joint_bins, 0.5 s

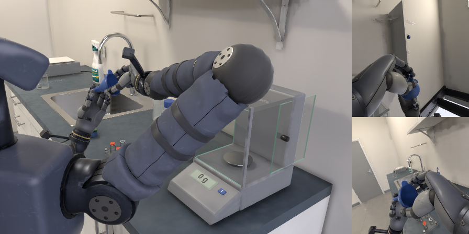R joints 6 137 13 136 132 11 60, 436 -99 309, 23 85 -48, 93 -5 35, 62, tips 15 10 124, 21 86 125, 4 87 125, -12 82 122, -28 83 109. L joints 24 2 -38 110 26 25 114, 447 -33 281, -26 -44 86, -95 -4 -31, 10, tips 15 -35 124, 21 -58 125, 4 -62 126, -13 -51 121, -28 -55 109. Torso joints 611. Camera -433 -419 563, 92 14 -36, 16 -99 2

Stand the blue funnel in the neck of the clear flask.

123 120 134 121 119 112 126 124 128 128 128 128 128 128 128 128 128 128 128 128 128 128 128 126 160 128 146 140 130 150 109 128 142 128 128 114 128 128 115 128 128 110 129 127 114 129 128
